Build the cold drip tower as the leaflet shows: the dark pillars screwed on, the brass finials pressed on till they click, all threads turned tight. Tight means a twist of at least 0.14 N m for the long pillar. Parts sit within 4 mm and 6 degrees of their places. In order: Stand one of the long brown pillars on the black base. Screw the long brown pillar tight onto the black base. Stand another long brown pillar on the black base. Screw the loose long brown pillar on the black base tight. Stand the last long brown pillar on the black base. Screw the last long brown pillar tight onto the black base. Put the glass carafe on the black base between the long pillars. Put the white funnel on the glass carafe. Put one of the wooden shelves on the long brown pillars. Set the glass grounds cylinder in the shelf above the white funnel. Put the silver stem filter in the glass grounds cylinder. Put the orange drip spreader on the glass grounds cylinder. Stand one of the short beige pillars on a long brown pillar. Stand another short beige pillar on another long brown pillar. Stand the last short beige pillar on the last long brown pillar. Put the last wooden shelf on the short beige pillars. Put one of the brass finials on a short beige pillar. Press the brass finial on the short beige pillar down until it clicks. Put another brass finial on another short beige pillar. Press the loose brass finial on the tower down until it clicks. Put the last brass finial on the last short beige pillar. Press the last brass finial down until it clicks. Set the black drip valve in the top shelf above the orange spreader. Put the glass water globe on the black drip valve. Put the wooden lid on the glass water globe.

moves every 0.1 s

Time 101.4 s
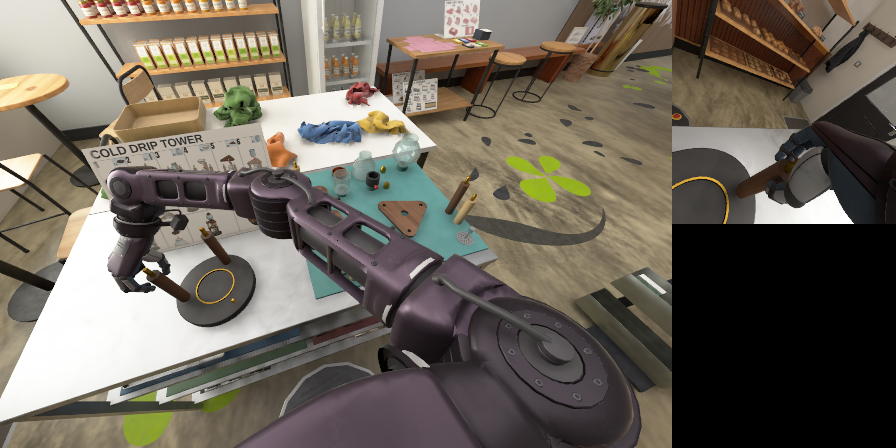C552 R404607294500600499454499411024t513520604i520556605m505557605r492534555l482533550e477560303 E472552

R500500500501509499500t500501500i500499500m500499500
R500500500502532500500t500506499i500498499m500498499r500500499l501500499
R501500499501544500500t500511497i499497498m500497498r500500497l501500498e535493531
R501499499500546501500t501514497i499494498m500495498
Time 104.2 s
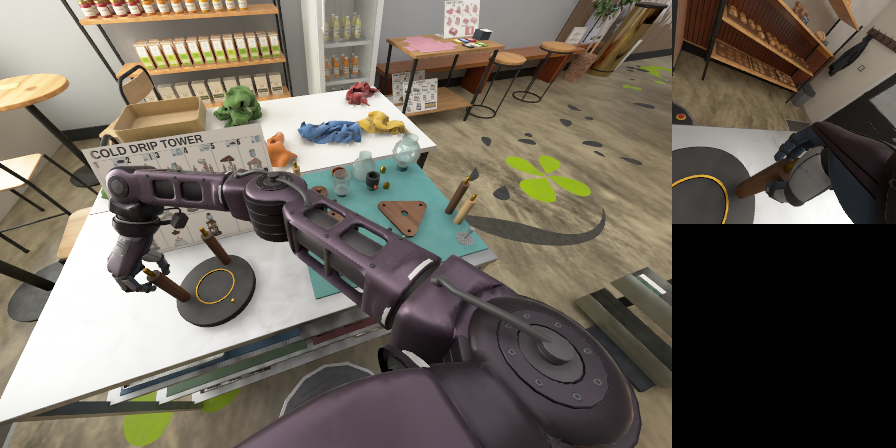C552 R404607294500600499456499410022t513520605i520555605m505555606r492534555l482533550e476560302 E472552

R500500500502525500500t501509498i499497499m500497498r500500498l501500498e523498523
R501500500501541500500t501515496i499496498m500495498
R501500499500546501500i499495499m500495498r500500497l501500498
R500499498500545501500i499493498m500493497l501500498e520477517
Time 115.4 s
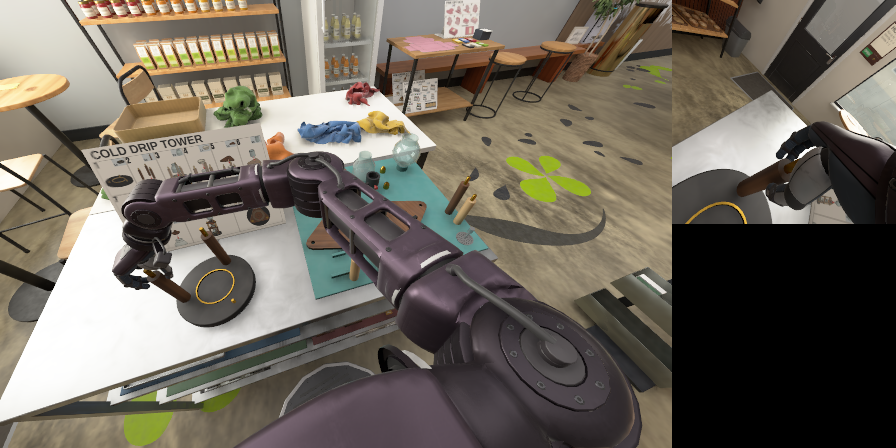C552 R404607295501600500411501455030t512518604i520561605m505561605r492534553l482533548e489560313 E472552

R500500498499456500500t501504500i500495500m501495500e474505480
R500499498500464500500m500495500
R499499499500475501500t500504500i500495500m500495500r500500501
R500500499500488500500t500499500
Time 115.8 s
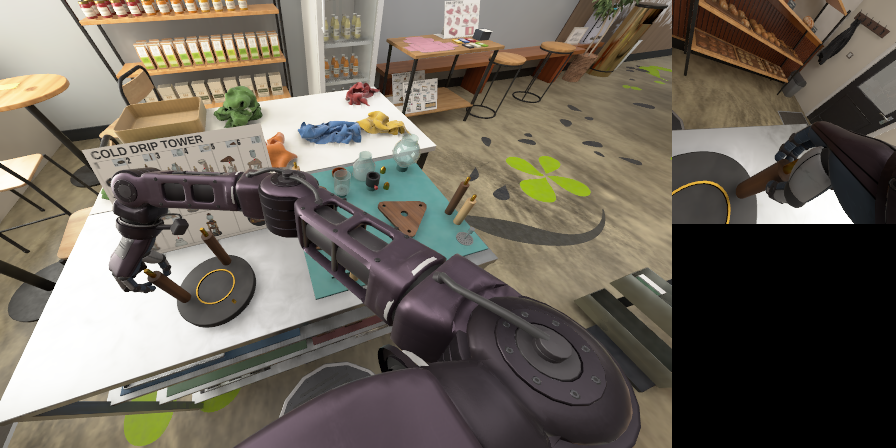C552 R404607295500600499446499416023t513520604i520556605m505556605r491534555l482533550e479562305 E472552

R500500499501509500500t500504499m500499499l500500499e507497508
R500500499502532500500t501509498i500497499m500497498r500500498l501500498
R501499500501544500500t501515496i499495498m499495497
R501499499500545501500r500500497l501500498e525482520
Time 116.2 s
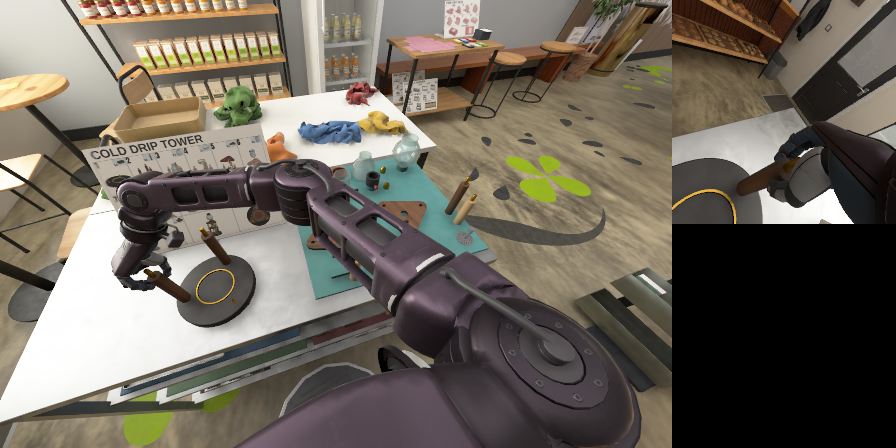C552 R404607295501600501420501440019t512523604i520554605m505555604r492534554l482533549e486560312 E472552

R500499498500544501500t502513497i499493498m500493498l501500498
R500499497499543500500r500500498e508488506
R500499498499544500500r500500498l500500498e502500501
R500499498500546501500r500500498l500500498
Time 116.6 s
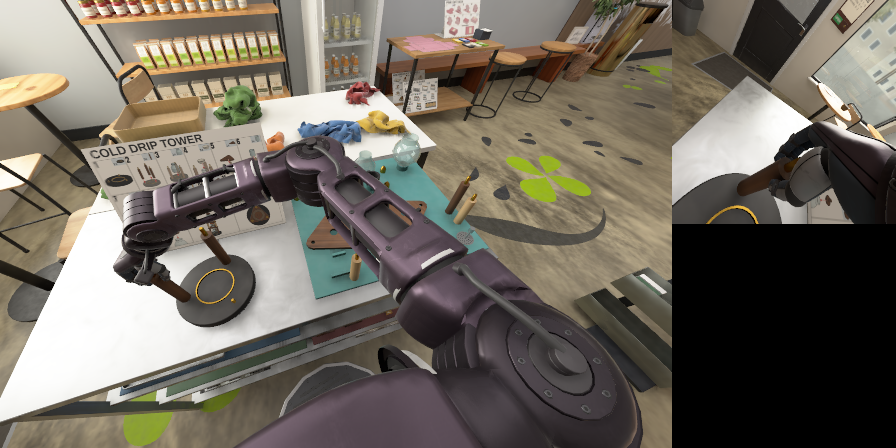C552 R404607294501600500400501501018t511523604i520554605m506555605r492533552l483533547e491554315 E472552

R500499498501548501500t504512497r500500498
R500499498500549500500e478496485
R499499498500545500500r500500498l500501498
R500498498501528500500
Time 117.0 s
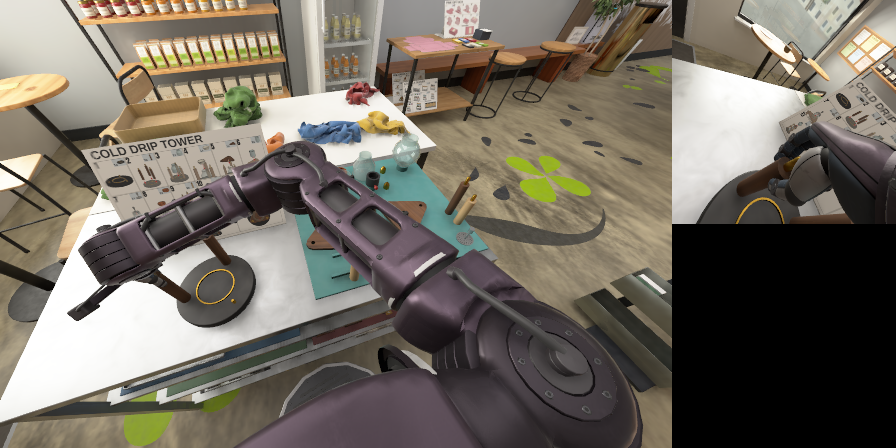C552 R404607295500600500424500565018t512523604i520554605m506555605r492533550l482533545e483553310 E472552

hold
R500499498
Rt504512497r500501499l500501499
Rt503508498i499495499m499495498
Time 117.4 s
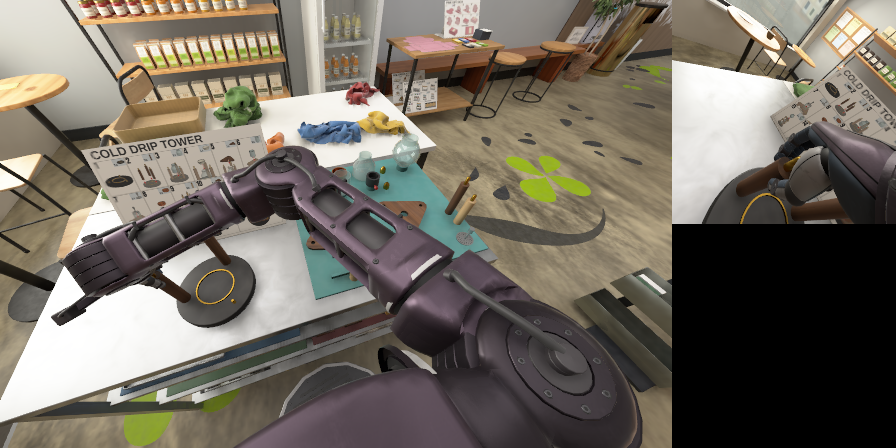C552 R404607294500600500430500571018t512524604i520554605m506555605r492533548l482534544e481554308 E472552

R500499498500501500500t501502500i500499500m500498500r500501500l501500500
R500499498500497500500t500499500i500501500m500501500r500499501l500499501
R500499498500477499500t500497500i500503500m501503500e513505510
R500499498500457499500t500495500i500505500m500505500
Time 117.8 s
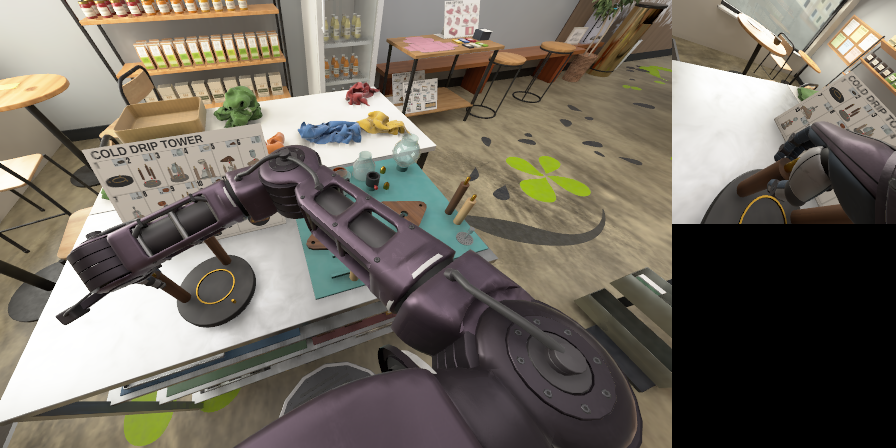C552 R404607294500600500420500560022t512522604i520556605m506557605r492533549l482534544e484554310 E472552

R501500499499450500500i500504500
R501500500499449500500i500503500m500503500
R500500500500451500500i500502500r500500502l500500501
R499499500500454500500t501499500m500501500r500501504l501499504
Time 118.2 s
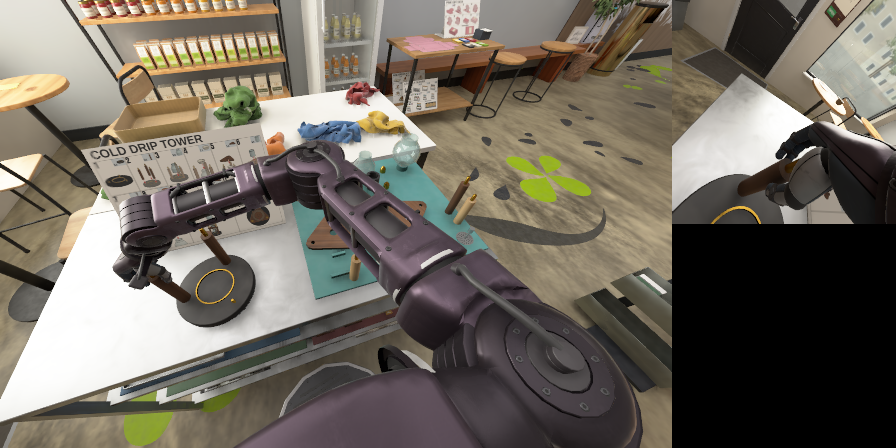C552 R404607294501600501400501490030t512518604i520560605m506561605r492533549l482534544e490555315 E472552

R500500500499456500500
R500500499499454500500r500500502
R500500499500456500500t500505500i500495500m500495500r500500503l500500503e478507482
R500500498500462501500
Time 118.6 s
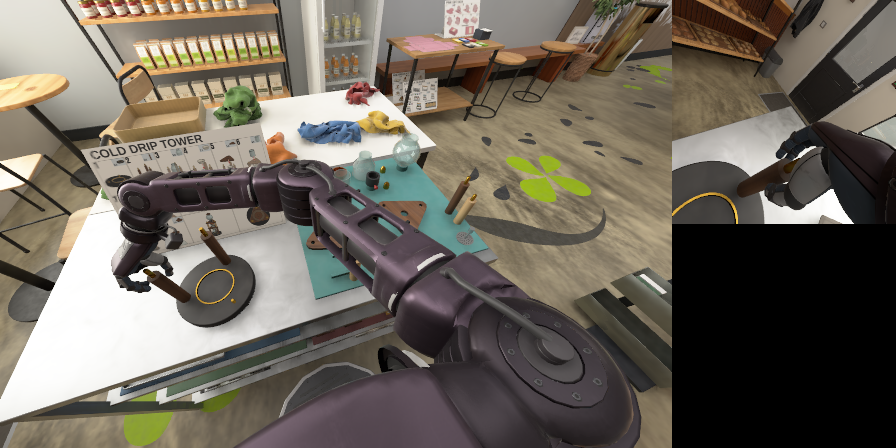C552 R404607294501600500427500431030t513518604i520560605m506561605r492533553l482533548e485561310 E472552

R500499498500471501500i500495500m500495500
R500499499500484500500t500499500i500495500m500495500
R499500500501502500500t500503499i499499499m500499499e500496501
R499500500502525500500t500509498i499497499m499497498r500501498l500500498e521494519
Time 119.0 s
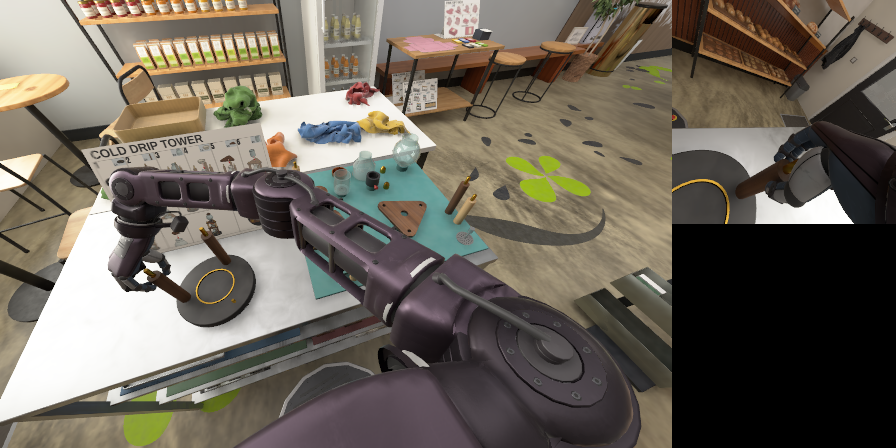C552 R404607294500600499445500416022t513520604i520554605m506554605r492534555l482533550e479560306 E472552

R501500500501541500500t501511498i499497499r500500497l501500498
R502499498500545500500t501511498m500497499
R501499498500544501500t502511498i499495499m500496499r500500498l501501498
R500499497500543501500t503511497i499493498m500494498r500500498
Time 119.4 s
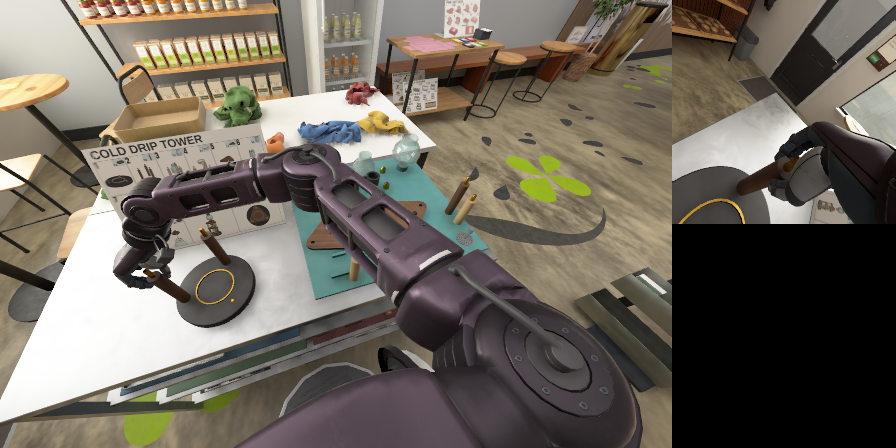C552 R404607295501600501406501465019t511523604i520555605m505555604r492534552l483533548e490554314 E472552

R500499497500541500500r500500498l500500498
R500499498500543500500t504513497i499491498m500492498r500500498l500500498
R500499498500546501500r500500498
R499499498501549501500
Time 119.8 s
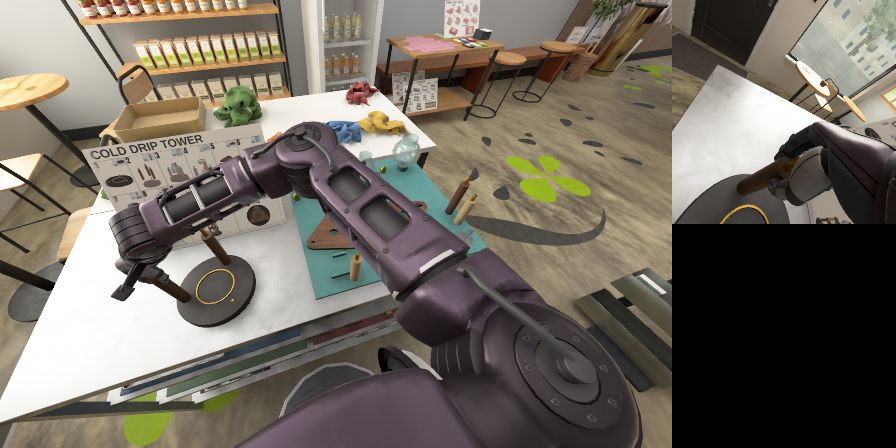C552 R404607295500600500404500529018t511524604i520554605m505555605r492534550l482533545e488548313 E472552

R499499498501549500500r500501498l500500498
R500499498501535500500
R500499498501516500500t508513496m499492496l500501499
hold
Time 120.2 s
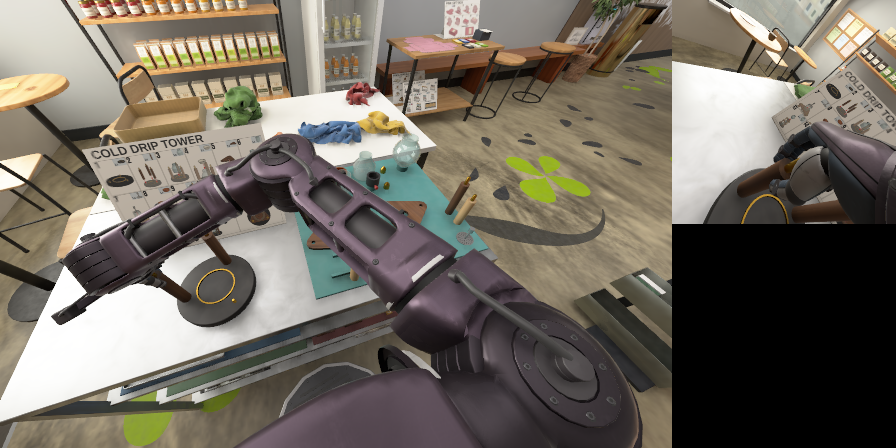C552 R404607294500600500429500571018t510524604i520553605m505555605r492535548l482534544e481549308 E472552

Rt508513496m499490496r499501499l500501499
Rt507512497i499494498m500491497
Rt503505499i499497499m500496499e504518502
R501499499500499500500t499500500i500501500m500501500r501499501l500500501
